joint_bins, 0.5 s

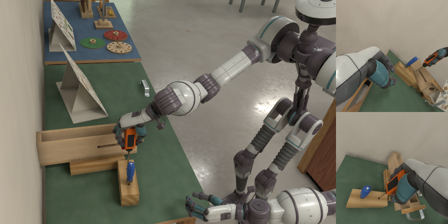R joints 85 0 -31 59 -8 -98 61, 974 -77 1034, 3 -3 -100, 73 -68 5, 36, tips 7 29 151, 32 80 154, 7 90 156. L joints 55 47 -48 85 137 -14 -2, 823 191 896, 20 -95 -23, -98 -20 0, 18, tips 21 -39 153, 29 -78 154, 6 -78 154. Torso joints 486. Base. Camera 1448 707 1888, -51 -62 -60, -82 56 13

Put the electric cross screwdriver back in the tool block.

122 128 125 128 123 132 132 43 128 128 128 128 128 128 128 128 128 128 128 128 128 128 128 128 39 128 128 128 128 128 128 128 128 128 128 128 128 128
